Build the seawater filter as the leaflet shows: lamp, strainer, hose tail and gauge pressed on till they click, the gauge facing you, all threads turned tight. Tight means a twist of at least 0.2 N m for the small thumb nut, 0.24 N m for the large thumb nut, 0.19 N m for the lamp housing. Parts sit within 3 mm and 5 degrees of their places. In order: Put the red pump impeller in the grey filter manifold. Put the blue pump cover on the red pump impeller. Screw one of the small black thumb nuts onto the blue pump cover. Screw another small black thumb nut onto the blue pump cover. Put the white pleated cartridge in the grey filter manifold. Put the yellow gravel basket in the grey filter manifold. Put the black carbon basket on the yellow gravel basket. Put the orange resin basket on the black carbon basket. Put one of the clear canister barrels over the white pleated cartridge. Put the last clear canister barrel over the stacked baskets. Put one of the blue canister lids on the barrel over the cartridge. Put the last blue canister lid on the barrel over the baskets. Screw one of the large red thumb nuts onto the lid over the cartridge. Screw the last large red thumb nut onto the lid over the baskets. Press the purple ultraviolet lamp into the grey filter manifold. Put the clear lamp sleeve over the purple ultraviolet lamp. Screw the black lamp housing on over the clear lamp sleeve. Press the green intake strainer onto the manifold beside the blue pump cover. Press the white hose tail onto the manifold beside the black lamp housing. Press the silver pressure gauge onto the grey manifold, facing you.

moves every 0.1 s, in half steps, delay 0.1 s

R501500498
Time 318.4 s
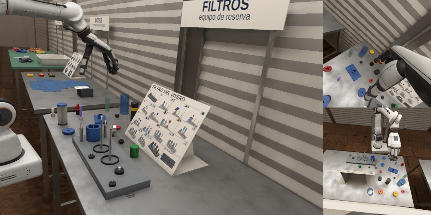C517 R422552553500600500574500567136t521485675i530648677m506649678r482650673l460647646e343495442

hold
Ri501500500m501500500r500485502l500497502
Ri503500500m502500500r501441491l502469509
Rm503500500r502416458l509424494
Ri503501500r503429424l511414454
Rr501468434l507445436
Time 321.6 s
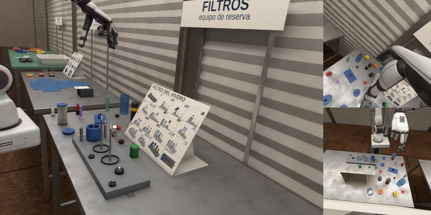C517 R422518553500600500574500567136t521484675i534649677m509649678r486557593l470555585e343462442

B484486483
B472476470
B464469461
B462466459
B465469462
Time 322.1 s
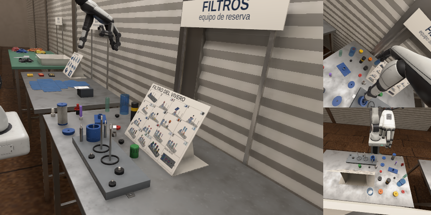C517 R429518528500600500580500560136t521484675i534649677m509649678r486557593l470555585e341462428

B473476470
B485487482
hold
hold
hold
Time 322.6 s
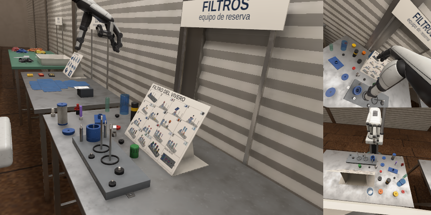C517 R434518509500600501584499554136t521484675i534649677m509649678r486557593l470555585e337462412

hold
hold
R490516514t500505501i500491501m500494500
R479534531t500511501i500486501m500489500
R468548547500498500500t500511501i500486500m500488500
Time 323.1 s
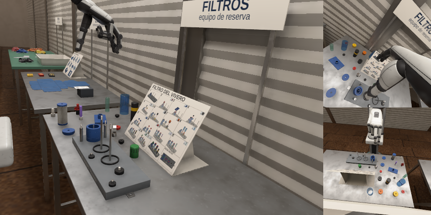C517 R432521511500600500584500554136t521487676i534643678m509646678r486557593l470555585e338462412

R461556555500496500500t500513500i500489500m500488500
R456564560500496500500t500512500i500488500m500488500
R455568564502496501500t500512500i500487500m500488500
R455566564502496501500t500513500i500488500m500488500
R455568564502494501500t500512500i500488500m500488500
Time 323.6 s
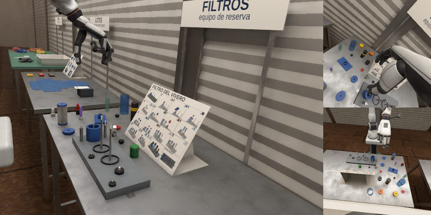C517 R422537527500600499583500556095t522507677i534621678m509626678r486557593l470555585e344461416

R457566563t500511500i500488500m500488500
R457566563502496501500t500510500i500488500m500488500
R455566564502494501500t500510500i500488500m500488500
R455566564504494501500t500509500i500488500m500488500
R457566563504494501500t500509500i500489500m500488500
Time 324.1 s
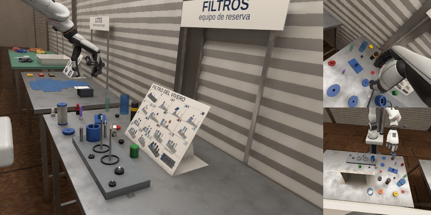C517 R410556545501600499580500560059t522524677i534602678m509606678r486557593l470555585e351460428

R457566563502494501500t500510500i500495500m500489500
R457566563502494501500t500510500i500496500m500495500
R457566563t500499500i500499500m500499500
R457566563504496501500t501509498i499493499m500494498r500501498l500500498
R457564563504494501500t500502500i500499500m500498500r500500501l500500499
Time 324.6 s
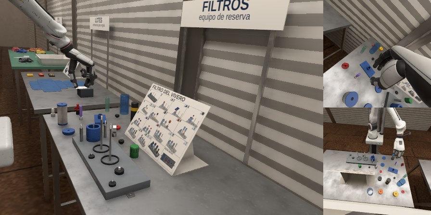C517 R398574563500600499577501564039t522534677i534593678m509595678r486557593l470555585e354463447

R457564563t500504500r500500501
R457564563502496501500t499501500i500501500m500499500r500500501
R460560559502496501500t501514497i499494499m500493498r500501497l501501497
R464554554t500502500i500499500m500499500r500501500l501500500
R470546546504498499500t500498501i500503500m500503501r500500501
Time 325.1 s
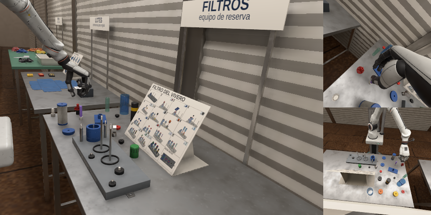C517 R386592580500600499574501567022t522546675i533589677m509589677r486557592l470556583e354471467

R477536537t499493502
R485524525l500500501
R489516518
hold
R498500499
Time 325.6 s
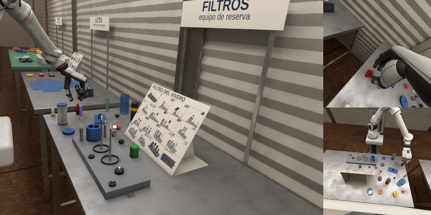C517 R381600589500600500574500567032t521540677i533593678m509593678r486557594l470556585e353478477

hold
R501498498
hold
hold
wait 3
R499494496
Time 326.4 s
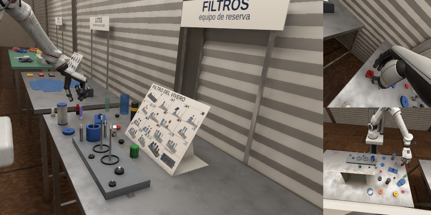C517 R381600589500600500574500567032t521540677i533593678m509593678r486557594l470556585e353478478

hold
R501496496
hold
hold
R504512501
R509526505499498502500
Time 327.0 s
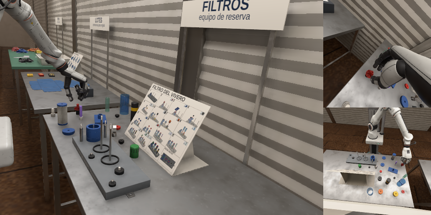C517 R381600589500600500574500567032t521540677i533593678m509593678r486557594l470556585e353478477

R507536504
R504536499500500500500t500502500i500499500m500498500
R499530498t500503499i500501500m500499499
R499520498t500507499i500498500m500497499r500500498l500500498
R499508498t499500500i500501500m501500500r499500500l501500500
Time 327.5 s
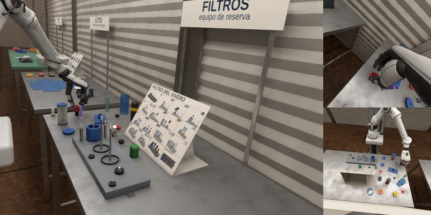C517 R382609590500600499573501568029t522542676i533593678m509592677r486557594l470556585e354481482

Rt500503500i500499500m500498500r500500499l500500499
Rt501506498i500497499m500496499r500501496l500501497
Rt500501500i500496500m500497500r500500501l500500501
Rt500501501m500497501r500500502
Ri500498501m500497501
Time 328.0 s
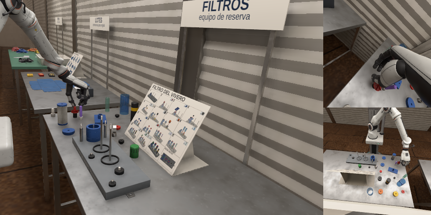C517 R382610590500600500573500568021t522547675i533590677m509588677r486557592l469556583e354482482

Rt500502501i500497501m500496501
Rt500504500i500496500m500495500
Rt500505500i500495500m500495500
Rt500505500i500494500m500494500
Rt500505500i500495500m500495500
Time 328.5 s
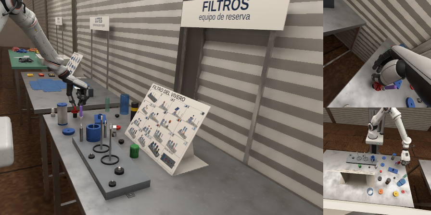C517 R382610590500600500573500568011t522551677i533585678m509581678r486557594l470556585e354482482

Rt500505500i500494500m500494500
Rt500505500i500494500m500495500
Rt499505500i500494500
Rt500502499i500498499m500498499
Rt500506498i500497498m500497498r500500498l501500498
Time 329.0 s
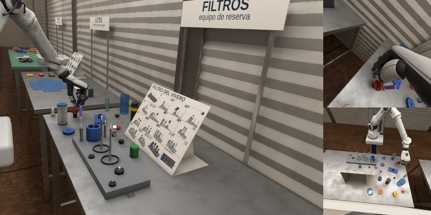C517 R382610590500600500573500568000t521558677i533576678m509574678r486557594l470556585e354482482

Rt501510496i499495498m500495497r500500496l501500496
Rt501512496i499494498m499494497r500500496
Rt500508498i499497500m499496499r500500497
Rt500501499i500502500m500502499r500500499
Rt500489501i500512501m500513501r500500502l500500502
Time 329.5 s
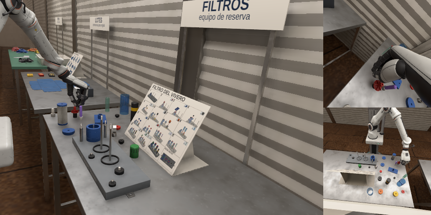C517 R382610590500600500573500568000t521560676i533574678m508573678r486557590l470556581e354482482

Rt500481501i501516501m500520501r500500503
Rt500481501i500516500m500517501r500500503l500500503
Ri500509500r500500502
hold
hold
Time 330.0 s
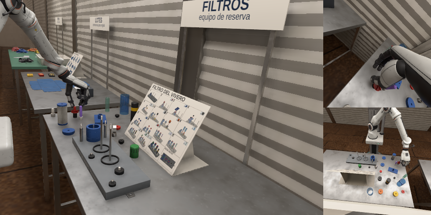C517 R382610590500600500573500568031t522540677i534592678m509593678r486557593l470556584e354482482

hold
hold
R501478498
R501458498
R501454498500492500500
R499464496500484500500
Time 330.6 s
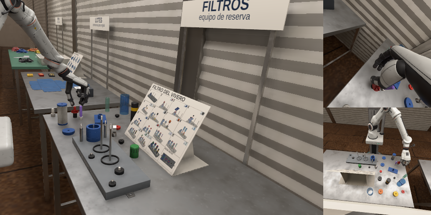C517 R382606590500600500573500568032t522540677i534593678m509593678r486557593l470556584e354480481

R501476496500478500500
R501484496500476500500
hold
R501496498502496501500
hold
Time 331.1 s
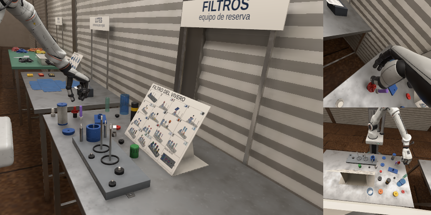C517 R382600590500600500561500579032t522540677i534593678m509593678r486557593l470556584e355477476

hold
hold
R498498477499508502500
R499498454499514502500
R498496448500518500500
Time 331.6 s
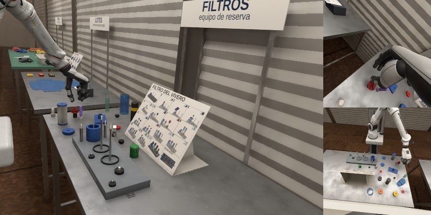C517 R382600587499600500564501577032t522540677i534593678m509593678r486557593l470556584e355476475

R499496452500520500500
R498498462498516499500
R500500471498510499500
R501498484
R500498494
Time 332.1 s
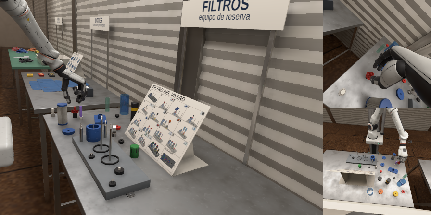C517 R382600577499600500574500567032t522540677i534593678m509593678r486557593l470556584e353472469

hold
hold
hold
R501514496
R504530495
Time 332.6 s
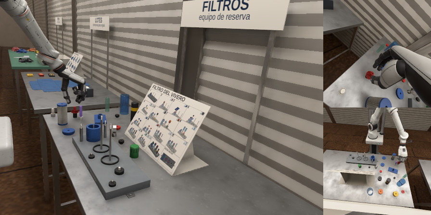C517 R382600577500600500574500568032t522540677i534593678m509593678r486557593l470556584e353472469

R502538494
R501534496501500498500t500502500i500498500m500497500
R499528498t500504499m500498499
R499520498t500502500m500498500
R501508498t500504499i500498499
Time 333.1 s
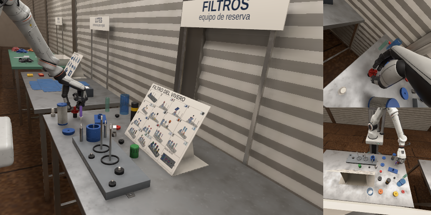C517 R382610576500600500574500568027t522542676i534591678m509591677r486557593l470556584e354475474

Rt500507499i499496499m500497499r500501497l501501497
Rt499500500i500499500m500499500r499500500l501500500
Rt499499501i500500501m500498500r500500501l500500501
Rt500500501i501497501m500497501
Rm500496500r500500501
Rt500504500i500494500m500495500
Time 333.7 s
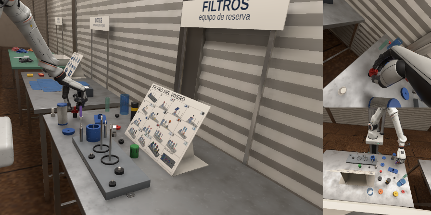C517 R382610576500600500574500568023t521545676i534589678m509588678r486557594l470556584e354476475

Rt500504500i500494500m500495500
Rt500504500i500494499m500495500
Rt500504500i500494499m500495500
Rt500504500i500494500m500495500
Rt500504500m500495500
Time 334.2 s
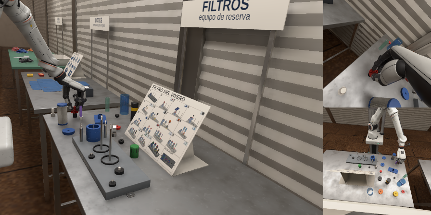C517 R382610576500600500574500568008t522551676i534579678m509581678r486557594l469556585e354476475

Rt500499500i499501500m500498500
Rt500504499i499499499m500498499r500500499l501500499
Rt501509497i499496498m500497498r500500496l501500496
hold
Rt500509497i499495498m500496498r500500496l501501496
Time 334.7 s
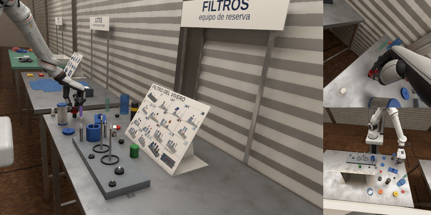C517 R382610576500600500574500568004t522552677i534577678m509578678r486557593l470556583e354476475

Rr500500496l501501496
Rt500508498r500500496
Rr500501496l500501497
R499494498t500509498i499495499r500501496l500501497
R499474498500498500500r500501496l500501497
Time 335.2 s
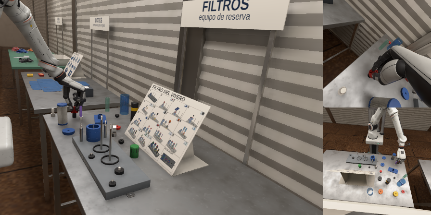C517 R382610576500600500574500568002t522553676i534577678m509577678r486557586l470557577e354476475

R501450496t500509497r500501496l500501497
R503424490500494500500t500510497i498494498m499495498l500501497
R504408485500490500500r499502498l500501498
R508402471500486500500t501511496
R512410458499486502500i499493497r499502499
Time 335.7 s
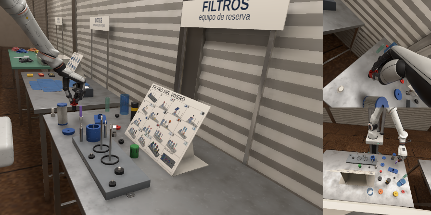C517 R383596575501600500571499571002t521554676i534577678m509577678r486559581l469559573e353470465

R518420438499484502500r500502499
R522434423498482501500
R526452410498480501500
R527472406499480502500
R529486406500482500500
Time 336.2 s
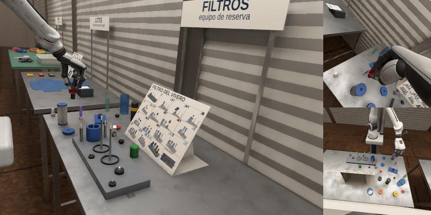C517 R388576558500600500558500581001t522554676i534576678m508577678r486561580l469559572e352461440

R530494411498482499500
R527500418498482501500
R527502427498484501500
R528502431498486501500
R531502434498488501500
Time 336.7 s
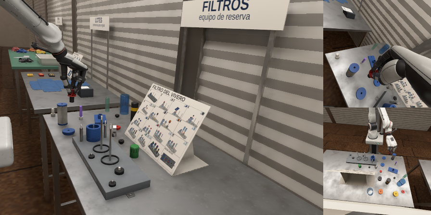C517 R395575535500600501544499590001t522554676i534576678m508577678r486561580l469559572e348460421

R535502437498488499500m500494497
R535504437498486499500
R540506434498486499500
R548506435498484499500
R554510434498484501500
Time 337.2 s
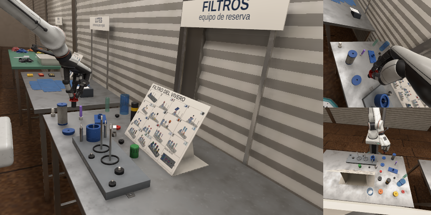C517 R403576518500600501532499595001t522554676i534576678m509577678r486561580l469559572e342461415

R565512433498484501500
R573516434498484499500
R574516436498486499500
R566516444498490499500
R555514453496492499500
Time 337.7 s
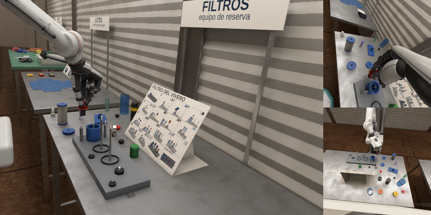C517 R421579501500600501518499598001t522554676i534576678m509577678r486561580l469559572e345460422

R541510464496494501500
R530508473496496501500
R522504481498498499500
R509502490
hold
